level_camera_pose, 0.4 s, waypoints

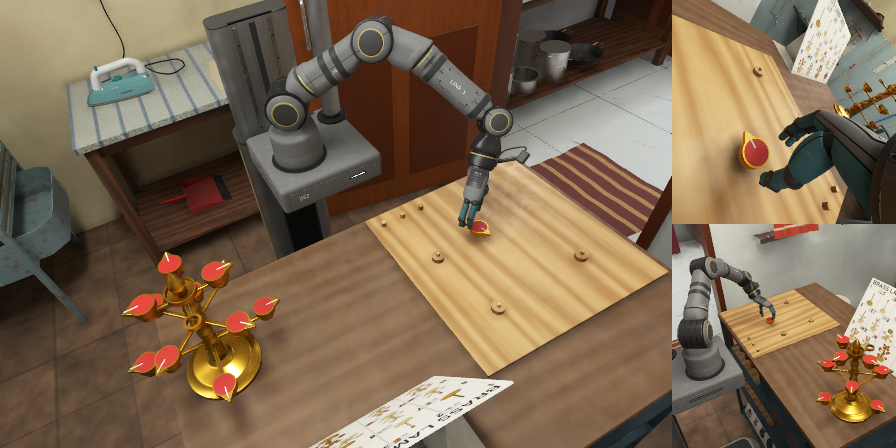R 229 765 741, 0 100 0, -56 0 -83, 49, tips 12 8 105, 18 70 105, 4 70 105. Base. Camera 830, -9 71 70, 99 12 0
R557691435500600500444500417049t500500500i500500500m500500500 B500500500

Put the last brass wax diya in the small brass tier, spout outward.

R562698433500600500444500417039t500505500i500495500m500495500
